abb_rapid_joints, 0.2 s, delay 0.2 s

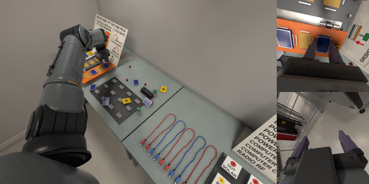R joints -55 56 -92 135 -72 -93 13, -416 -256 949, -78 -20 -59, 15 86 -49, 94. L joints -42 104 -30 43 -29 54 13, 182 885 836, 0 1 -100, 91 42 1, 39. Torso joints 336. Base. Head 71 52. Camera 184 72 1463, 20 59 -78, 95 -32 0
T_ROB_R: MoveAbsJ [-54.6,56.0,-92.0,135.3,-72.2,-93.1,12.6], vmax, fine, tool0;
T_ROB_R: g_MoveTo 94.0;
T_ROB_L: MoveAbsJ [-41.9,103.8,-30.4,42.9,-28.7,53.9,13.0], vmax, fine, tool0;
T_ROB_L: g_MoveTo 38.7;
Set_torso [336.3];
Set_base [0.0,0.0,0.0];
Set_head [71.5,51.7];

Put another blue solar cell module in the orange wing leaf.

T_ROB_R: MoveAbsJ [-54.6,56.1,-92.1,135.4,-72.3,-93.2,12.8], vmax, fine, tool0;
T_ROB_L: MoveAbsJ [-45.5,103.2,-27.8,42.9,-26.6,53.2,14.6], vmax, fine, tool0;
T_ROB_L: g_MoveTo 29.3;
Set_torso [335.4];
Set_base [-0.1,-0.2,0.0];
